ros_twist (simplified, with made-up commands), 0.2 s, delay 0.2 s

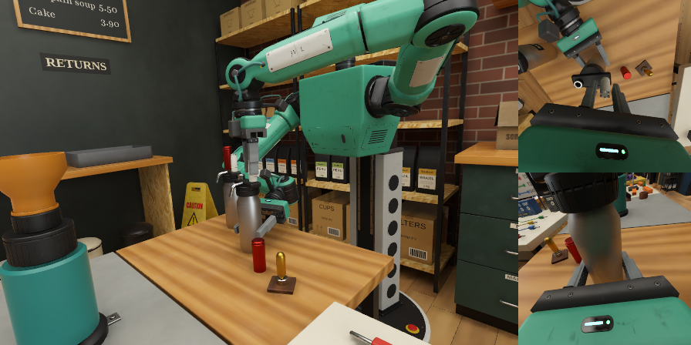R 595 181 53, 87 42 -25, 44 -90 0, 60. L 590 206 214, 1 -1 -100, 21 98 0, 29. Base. Camera 908 788 323, -49 -85 -18, -86 51 -6

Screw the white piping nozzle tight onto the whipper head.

right_twist: {linear: {x: 0.000, y: 0.000, z: 0.000}, angular: {x: 0.00, y: 0.00, z: 0.00}}
right_gripper: {position: 0.048}
left_twist: {linear: {x: -0.002, y: 0.002, z: 0.001}, angular: {x: -0.04, y: 0.01, z: 1.61}}
left_gripper: {position: 0.000}
cmd_vel: {linear: {x: 0.000, y: 0.000}, angular: {z: 0.00}}
